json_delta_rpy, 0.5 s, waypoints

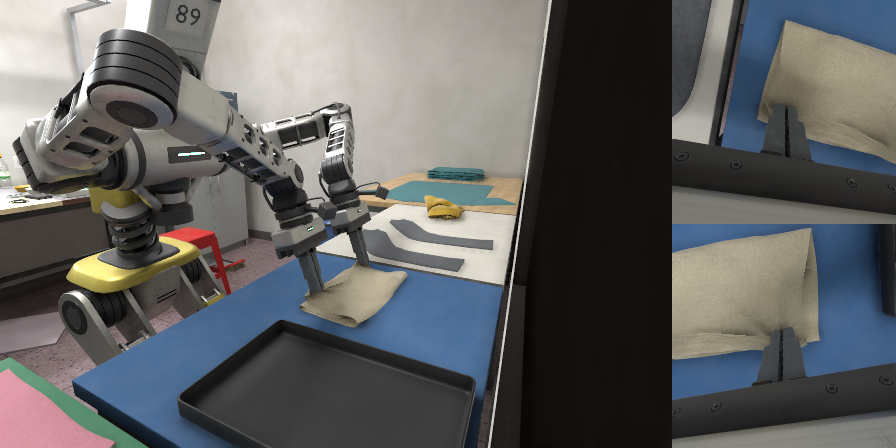R 416 -28 37, 31 -2 -95, -5 -100 0, 2. L 450 145 37, 32 -2 -95, -5 -100 0, 2. Base. Camera 692 -574 319, -38 89 -26, 92 39 0

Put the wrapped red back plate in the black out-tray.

{"right": {"position": {"x": -0.2, "y": 0.0, "z": 3.1}, "grip": 0.56}, "left": {"position": {"x": 0.4, "y": 0.2, "z": 2.7}, "grip": 0.31}, "base": {"forward": -0.1, "left": 0.0, "turn_left": 0.0}}
